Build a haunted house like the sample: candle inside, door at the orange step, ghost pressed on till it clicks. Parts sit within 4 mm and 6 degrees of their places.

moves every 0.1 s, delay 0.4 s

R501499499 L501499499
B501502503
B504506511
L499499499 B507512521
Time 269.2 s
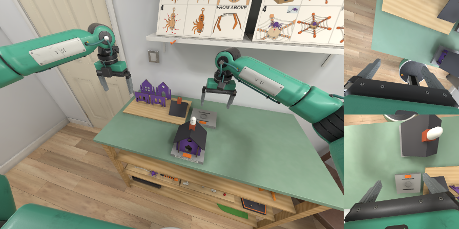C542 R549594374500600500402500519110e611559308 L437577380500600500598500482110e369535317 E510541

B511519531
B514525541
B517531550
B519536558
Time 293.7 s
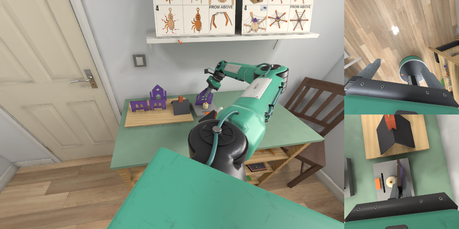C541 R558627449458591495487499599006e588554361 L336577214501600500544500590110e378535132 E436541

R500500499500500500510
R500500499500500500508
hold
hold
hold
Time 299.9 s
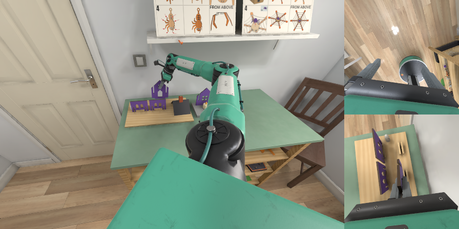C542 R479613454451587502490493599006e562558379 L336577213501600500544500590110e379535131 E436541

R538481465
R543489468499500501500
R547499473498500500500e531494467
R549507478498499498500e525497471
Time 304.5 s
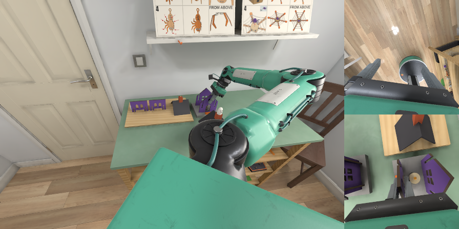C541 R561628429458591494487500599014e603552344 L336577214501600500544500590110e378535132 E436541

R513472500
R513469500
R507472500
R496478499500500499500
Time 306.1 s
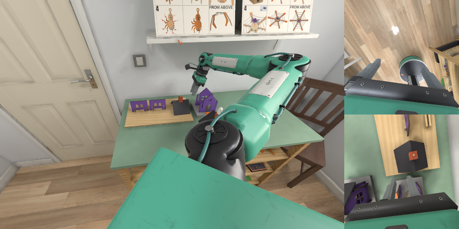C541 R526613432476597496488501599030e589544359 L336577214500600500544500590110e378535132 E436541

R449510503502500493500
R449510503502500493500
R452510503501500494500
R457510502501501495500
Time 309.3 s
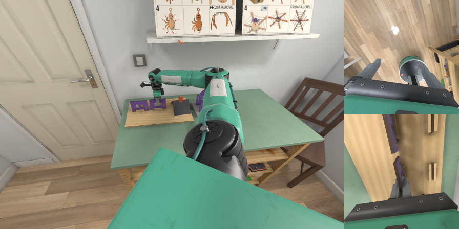C542 R474636437499600500488500599006e549566384 L336577214501600500544500590110e379535131 E436541

R522484483499516500500
R525484483499517500500
R529484485499518499500
R531485487499518499500
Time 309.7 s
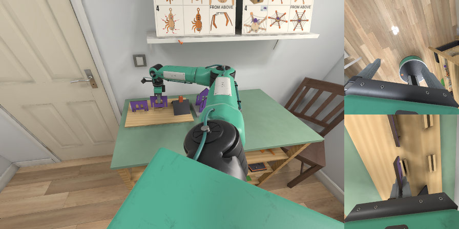C541 R477630433500600499500501600006e553563383 L336577214501600500544500590110e379535131 E436541

R532486488500517500500
R533486489500517500500
R534486490499518500500
R535487492499518499500e523488483
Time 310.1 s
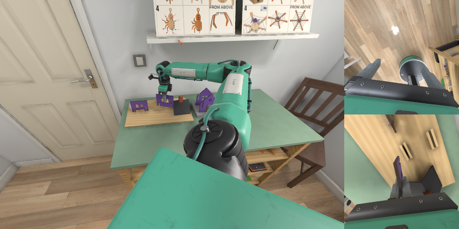C541 R490623426500600499529501596006e568554376 L336577214501600500544500590110e378535132 E436541

R535488493500517499500
R534489494500517500500
R534490497500518500500
R534491500500518499500
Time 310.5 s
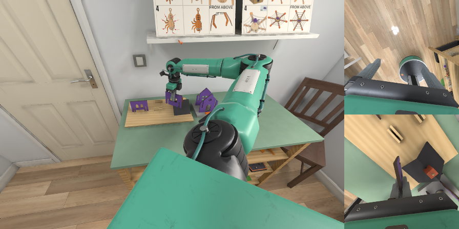C541 R505617422500600498554501584006e579547368 L336577214501600500544500590110e378535132 E436541

R533492504500518499500
R531493508500517499500e511497489
R530494512500517500500
R530496515501517500500
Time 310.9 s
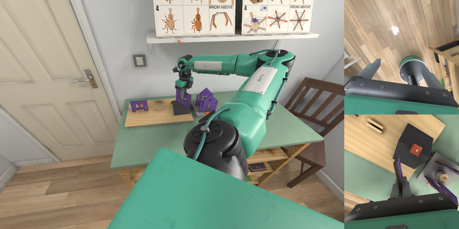C541 R518613421499600499572501569006e586542362 L336577214501600500544500590110e378535132 E436541

R530497517501518499500
R528496519501518499500
R526497519501516499500
R524498517501514499500
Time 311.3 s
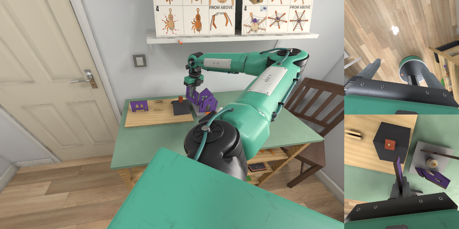C541 R533611426500600499590501544006e591539356 L336577214501600500544500590110e378535132 E436541

R518498512501511499500
R512498507501508500500
R506498503
hold
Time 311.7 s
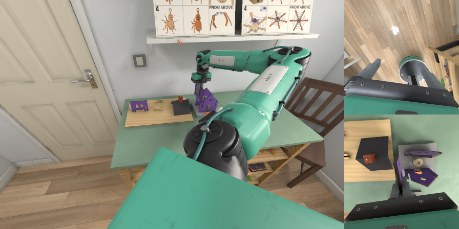C541 R545611435501600500598500520006e591538356 L336577214501600500544500590110e378535132 E436541

hold
hold
hold
R503502499
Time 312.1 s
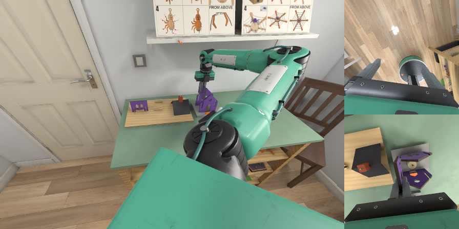C541 R548610437501600500599499513006e591538356 L336577214500600500544500590110e378535132 E436541

R505507499e501505500
R503512499500500501500
R501518499
R501522499
R500524498
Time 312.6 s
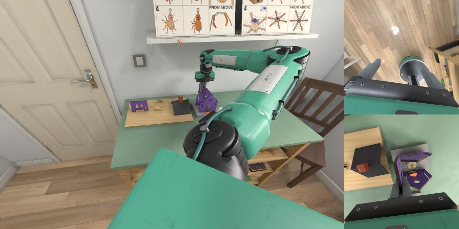C541 R549612437501600500599499514006e591538356 L336577214501600500544500590110e378535132 E436541

R500520498
R500514498
R500507499
hold
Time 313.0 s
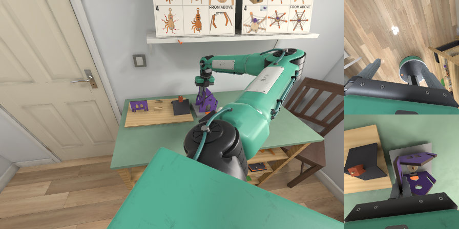C541 R549620437500600500599500514006e591540357 L336577214500600500544500590110e378535132 E436541

hold
R501498498
R501499498
R500505499
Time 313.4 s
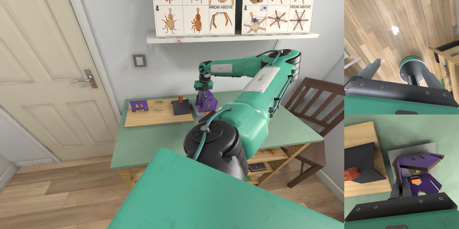C541 R549626437500600500599500514006e589541359 L336577214501600500544500590110e378535132 E436541

R499512499
R500518499
R500521499e496509506
R500517498
R500510498501500500524
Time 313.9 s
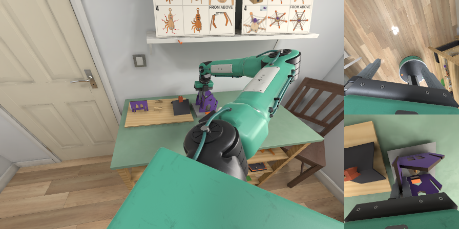C541 R549628437500600500599500514006e589542359 L336577214500600500544500590110e378535132 E436541

R500504498
R500500498500500500500
hold
R501499499
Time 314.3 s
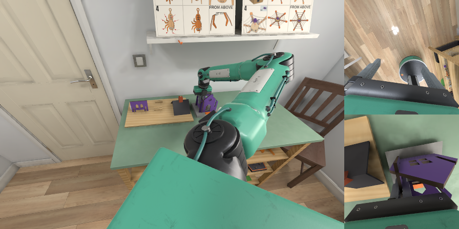C541 R549637437500600500599500513007e587544361 L336577214500600500544500590110e378535132 E436541

hold
hold
hold
R500489499
R500478499
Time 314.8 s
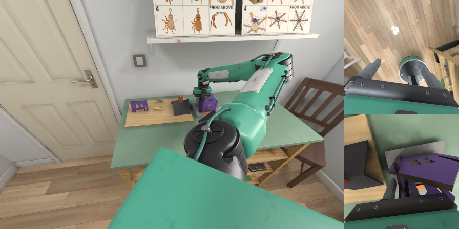C541 R549638437500600500599500513030e587544361 L336577214501600500544500590110e378535132 E436541

R501470499
R500467498500499500500
R493472497500496500500
R484480496500492500500
R473485494500487500500
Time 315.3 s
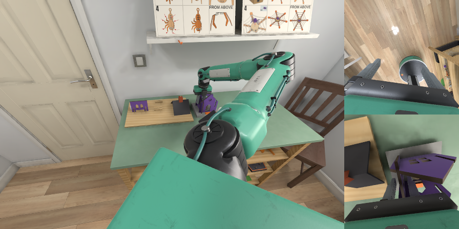C541 R549632437500600500599500514030e589542359 L336577214501600500544500590110e378535132 E436541

R464488492500484500500e493506508
R457490490500482500500e490509511
R454492491501481500500e487511514
R453496492500481500500
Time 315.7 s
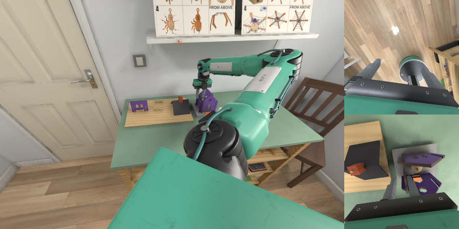C541 R544621436500600501597500522030e589541359 L336577214500600500544500590110e378535132 E436541

R454499493500481500500
R455503494500481500500
R454504496500481501500
R455504498501482501500
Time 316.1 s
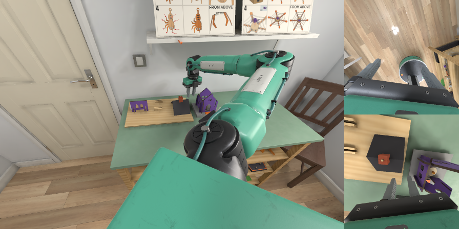C541 R525617433500600501587499548030e584545365 L336577214500600500544500590110e378535132 E436541

R455505498501482500500
R455505499501481500500
R455504500500481500500
R455503500500482500500
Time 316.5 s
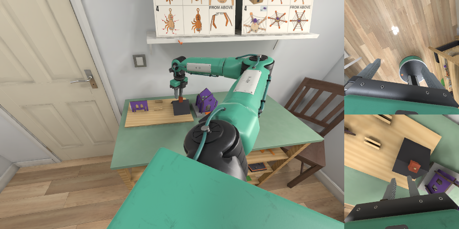C541 R504619432500600501570500572030e573551373 L336577214501600500544500590110e378535132 E436541

R454501501501482500500
R454500501501481500500
R453499500500481500500
R454499500500482500500
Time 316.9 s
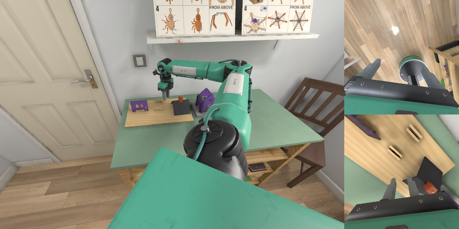C541 R487622432500600501550499587030e563557379 L336577214500600500544500590110e378535132 E436541

R455499501500482500500e455511508
R457501500500482500500
R460502499500483500500
R471503498500488500500
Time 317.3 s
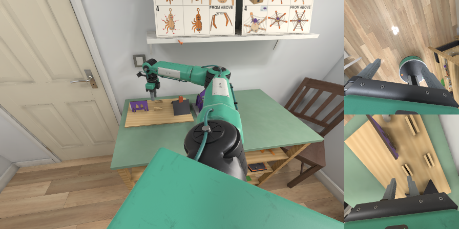C541 R466623433500600501523499597030e546566385 L336577214500600500544500590110e378535131 E436541

R481503498500492500500
R492501499
hold
hold
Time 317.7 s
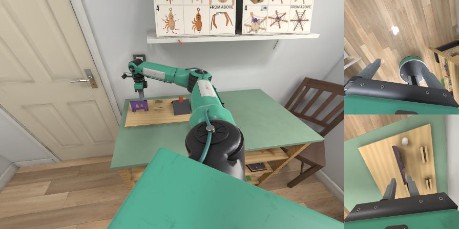C541 R447623434500600500496500600030e528570387 L336577214500600500544500590110e379535131 E436541

hold
R500508499
R500518498
R501526498500499500500
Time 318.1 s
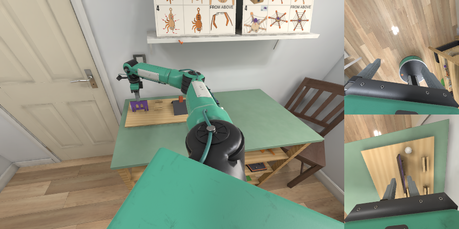C541 R442624433500600500489500599030e523571387 L337577214500600500544500590110e379535131 E436541

R501529499
R501525499
R501516499
R501507499
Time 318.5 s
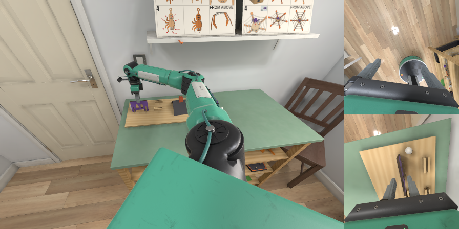C541 R441628433500600500489500599030e522572387 L336577214501600500544500590110e379535131 E436541

hold
hold
R501498499500500500470
hold
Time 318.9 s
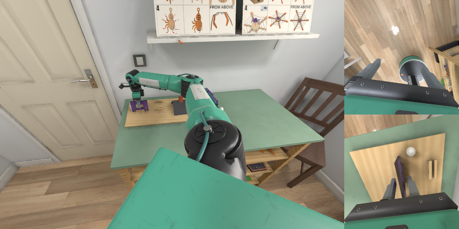C541 R442640433500600500488500599030e522576387 L336577214501600500544500590110e379535131 E436541

hold
R500499499
hold
hold
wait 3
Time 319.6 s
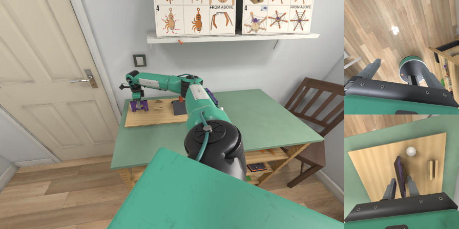C541 R441640433500600500488500599030e522576387 L336577214501600500544500590110e379535131 E436541

hold
R501490499
R502481499
R506478498501502501500
R512480497501504501500
R525482495501508501500
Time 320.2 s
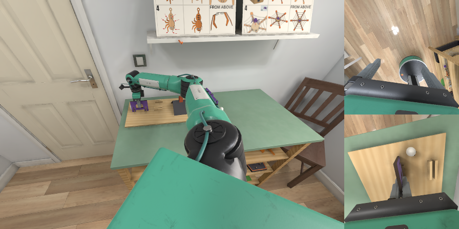C541 R441640433500600500488500599006e522576387 L336577214501600500544500590110e379535131 E436541

R538484494501512501500
R546485493501514501500
R549486493501515502500
R551488494501515502500
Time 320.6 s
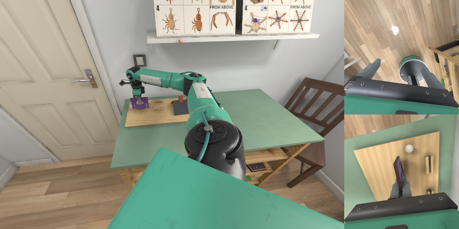C541 R444632433499600501491499600006e526573387 L337577214501600500544500590110e379535131 E436541

R551488494501516502500
R551487494501516501500
R552487494501515501500
R551487494500515502500
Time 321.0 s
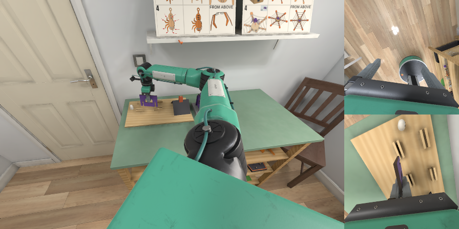C541 R462626430498600504511497599006e546566385 L336577214501600500544500590110e379535131 E436541

R551486495500515502500
R551484495501515501500e535479475
R550482496501514501500e533483474
R550481496501515501500
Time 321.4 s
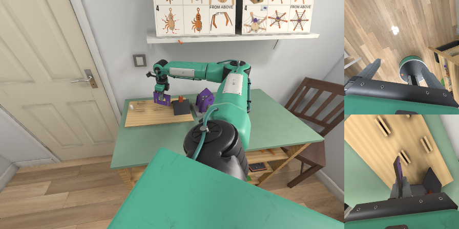C541 R488620428496600507537495593006e571552374 L336577214501600500544500590110e378535132 E436541

R549480496500515501500
R548479497500514501500
R548477498501515500500e522488473
R548477498501515500500e520491474
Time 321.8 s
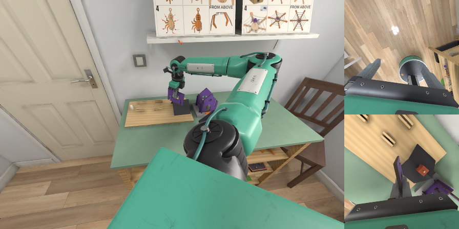C541 R510614426495599509558495582006e586543362 L336577214501600500544500590110e378535132 E436541

R549477499500515501500
R550479501500515501500
R550483503500516500500
R550489506500516500500
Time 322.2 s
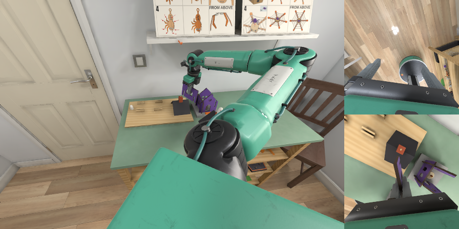C541 R531604425496599511575495566006e597536349 L336577214501600500544500590110e378535132 E436541

R549497509499516500500e506499490
R544507513498516500500e501505501
R535516518497514500500
R523524522495513500500
